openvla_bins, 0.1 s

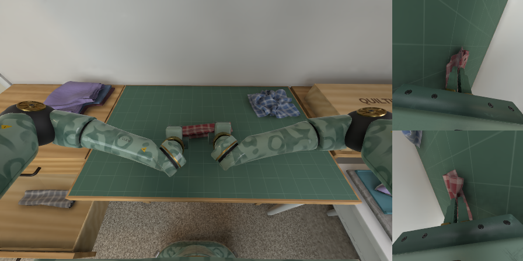R 86 0 583, 0 -29 96, 0 96 29, 5. L -69 14 575, 1 -28 96, 1 -96 -28, 4. Base. Head 0 52. Camera 1281, 0 -62 -78

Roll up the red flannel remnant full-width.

128 127 128 130 128 130 34 128 127 128 130 129 128 33 128 128 128 128 128
